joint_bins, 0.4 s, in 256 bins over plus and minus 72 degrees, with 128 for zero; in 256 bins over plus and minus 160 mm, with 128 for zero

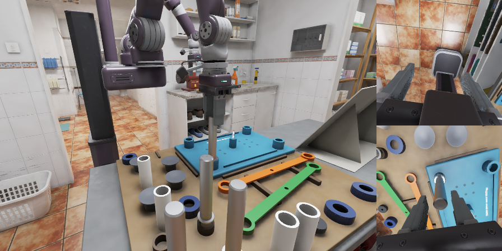R joints 71 21 29 115 2 14 -70, 163 -474 1046, 1 0 -100, 5 100 0, 45. L joints -1 25 10 108 0 37 1, 438 179 1136, 0 0 -100, 0 -100 0, 94. Torso joints 877. Base. Camera -108 -884 1192, 40 86 -32, 90 -43 -2

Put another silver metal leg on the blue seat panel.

142 127 119 119 126 147 116 122 128 128 128 128 128 128 128 255 128 128 128 128
